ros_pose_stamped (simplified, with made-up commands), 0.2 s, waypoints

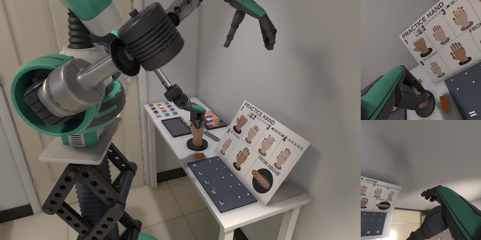R 491 14 630, 0 0 -100, 100 0 0, 96, tips 15 -12 123, 21 106 124, 4 106 125, -13 107 122, -28 104 102. L 371 321 181, 9 4 -100, -85 -51 -10, 0, tips 15 -39 124, 17 -51 126, 6 -45 62, -10 -42 57, -22 -42 51. Base. Camera 336 -772 792, -4 88 -47, 100 5 1
right_pose: {position: {x: 0.4915, y: 0.0136, z: 0.6301}, orientation: {x: -0.707, y: -0.707, z: 0.002, w: 0.001}}
right_gripper: {position: 0.0960}
right_thumb: {thumb_x: 0.0149, thumb_y: -0.0120, thumb_z: 0.1231}
right_index: {index_x: 0.0211, index_y: 0.1056, index_z: 0.1242}
right_middle: {middle_x: 0.0039, middle_y: 0.1063, middle_z: 0.1253}
right_ring: {ring_x: -0.0126, ring_y: 0.1067, ring_z: 0.1216}
right_little: {little_x: -0.0282, little_y: 0.1044, little_z: 0.1022}
left_pose: {position: {x: 0.3712, y: 0.3215, z: 0.1815}, orientation: {x: -0.869, y: 0.493, z: -0.028, w: 0.039}}
left_gripper: {position: 0.0000}
left_thumb: {thumb_x: 0.0150, thumb_y: -0.0394, thumb_z: 0.1240}
left_index: {index_x: 0.0166, index_y: -0.0514, index_z: 0.1255}
left_middle: {middle_x: 0.0061, middle_y: -0.0448, middle_z: 0.0624}
left_ring: {ring_x: -0.0104, ring_y: -0.0418, ring_z: 0.0565}
left_little: {little_x: -0.0219, little_y: -0.0416, little_z: 0.0513}
base: {forward: 0.0000, left: 0.0000, turn_left: 0.000}

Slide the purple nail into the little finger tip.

right_pose: {position: {x: 0.4913, y: 0.0136, z: 0.6302}, orientation: {x: -0.707, y: -0.707, z: 0.000, w: 0.000}}
left_pose: {position: {x: 0.3774, y: 0.3625, z: 0.2142}, orientation: {x: -0.880, y: 0.469, z: -0.038, w: 0.064}}
left_thumb: {thumb_x: 0.0162, thumb_y: -0.0470, thumb_z: 0.1217}
left_index: {index_x: 0.0183, index_y: -0.0422, index_z: 0.1229}
left_middle: {middle_x: 0.0061, middle_y: -0.0448, middle_z: 0.0623}
left_ring: {ring_x: -0.0105, ring_y: -0.0428, ring_z: 0.0561}
left_little: {little_x: -0.0213, little_y: -0.0411, little_z: 0.0514}
base: {forward: 0.0006, left: 0.0008, turn_left: 0.001}
